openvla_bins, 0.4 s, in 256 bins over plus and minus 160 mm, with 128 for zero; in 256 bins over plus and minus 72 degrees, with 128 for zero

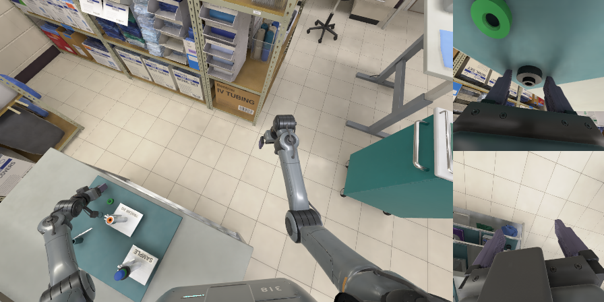R 224 -30 834, 0 36 93, 100 -7 3, 94. L -677 198 866, -20 -17 97, -93 34 -13, 59. Base. Camera 908, 0 -36 -93

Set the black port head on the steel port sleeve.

128 128 128 128 128 128 255 128 128 128 128 128 128 88 128 128 128
